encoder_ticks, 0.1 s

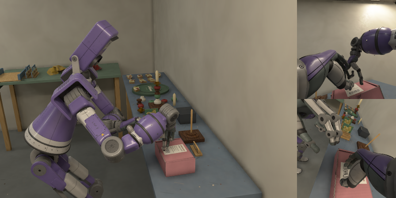R joints 64 48 -19 100 81 -97 -39, 473 -262 909, -12 -12 -99, 35 92 -15, 41, tips 15 19 124, 23 74 125, 6 75 126, -10 41 66. L joints 63 1 -91 114 -56 -79 91, 384 -222 971, 70 -53 -48, -57 -1 -82, 48, tips 15 -15 125, 24 -78 126, 7 -78 126, -10 -40 66. Torso joints 403. Base. Camera 205 -1533 1624, 14 93 -34, 99 -16 -3
2772,2595,1831,3181,2967,940,1606,41,15,19,124,23,74,125,6,75,126,-10,41,66,2763,2057,1011,3343,1408,1153,3082,48,15,-15,125,24,-78,126,7,-78,126,-10,-40,66,403,0,0,2048

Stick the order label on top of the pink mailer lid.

2761,2575,1841,3147,2997,971,1471,41,15,19,124,23,74,126,6,75,125,-10,41,66,2763,2057,1011,3344,1408,1153,3082,49,15,-15,125,24,-78,126,7,-78,125,-10,-40,65,403,0,0,2048
